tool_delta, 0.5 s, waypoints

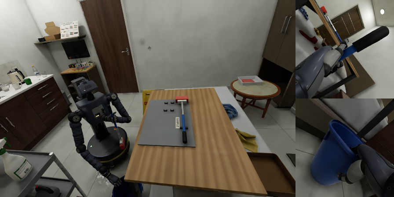R -479 1376 712, 30 93 -22, 81 -37 -45, 44, tips 15 17 124, 21 76 125, 4 77 125, -12 77 122, -27 79 109. L -451 778 981, 18 -28 -94, -97 11 -22, 0, tips 64 -97 78, 22 -39 61, 6 -39 52, -12 -37 47, -28 -35 52. Base. Camera 1583, -7 51 86, 99 14 0

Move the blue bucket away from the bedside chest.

R500500504500500500491t500505500i500496500m500496500r500495500l500494500 L500500500500500500500t500501501i500498497m500495500r500497499l500498497 B500500500
